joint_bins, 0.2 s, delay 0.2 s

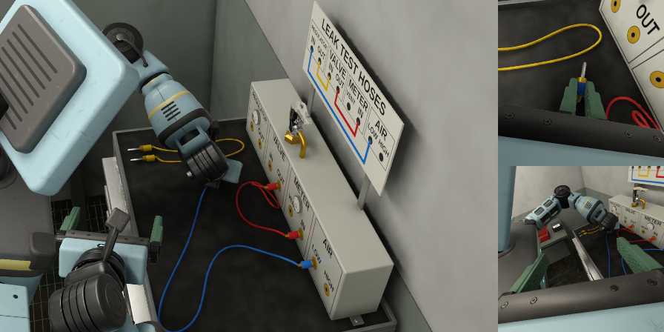R joints 84 36 9 144 -69 89 31, 269 -153 344, 28 91 -29, 95 -31 -5, 110. L joints 126 27 -118 101 -114 97 133, 559 251 23, 35 60 -72, 86 -51 -1, 13. Torso joints 449. Camera 203 -826 1072, 27 69 -67, 95 -29 9

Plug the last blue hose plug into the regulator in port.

129 128 127 128 128 128 129 255 140 140 128 146 122 117 107 1 128
